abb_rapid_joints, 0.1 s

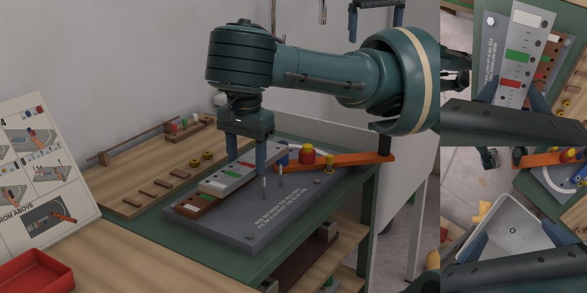R joints 115 9 -95 71 114 -97 63, 480 2 265, 0 0 -100, 0 100 0, 110. L joints 47 118 -59 136 98 -71 -31, 235 423 92, 1 0 -100, 80 61 0, 58. Torso joints 367. Base. Camera -681 700 581, 88 -21 -42, -26 -97 -5
T_ROB_R: MoveAbsJ [115.4,8.5,-95.1,71.3,114.3,-96.9,63.2], vmax, fine, tool0;
T_ROB_R: g_MoveTo 110.0;
T_ROB_L: MoveAbsJ [47.1,118.1,-58.5,135.8,97.9,-70.9,-30.9], vmax, fine, tool0;
T_ROB_L: g_MoveTo 57.9;
Set_torso [367.1];
Set_base [0.0,0.0,0.0];

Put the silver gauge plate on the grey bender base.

T_ROB_R: MoveAbsJ [115.4,8.7,-95.1,71.5,114.3,-96.8,63.2], vmax, fine, tool0;
T_ROB_L: MoveAbsJ [46.5,118.5,-60.3,137.3,96.3,-68.9,-29.7], vmax, fine, tool0;
T_ROB_L: g_MoveTo 47.9;
Set_base [0.1,0.0,0.0];
